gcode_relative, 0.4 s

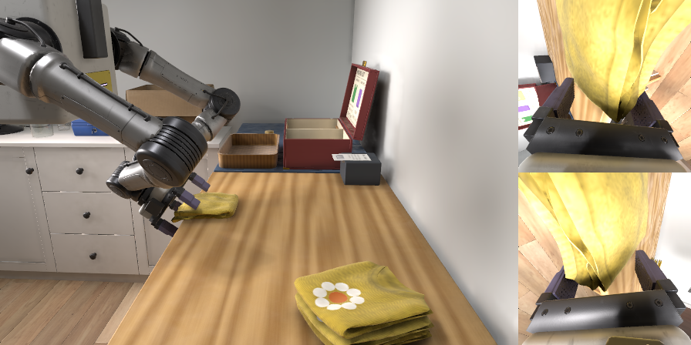R 312 -61 4, 81 0 -58, 58 0 81, 89. L 312 70 2, 81 0 -59, -59 0 -81, 89. Base. Camera 583 -989 427, -8 95 -31, 100 8 -1

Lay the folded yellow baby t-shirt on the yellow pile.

T1 G91 G1 X-7.2 Y-0.2 Z11.1 A-0.2 B-1.3 C0.0 S73.4
T2 G91 G1 X-7.3 Y0.0 Z10.6 A-0.1 B-1.3 C0.0 S75.6
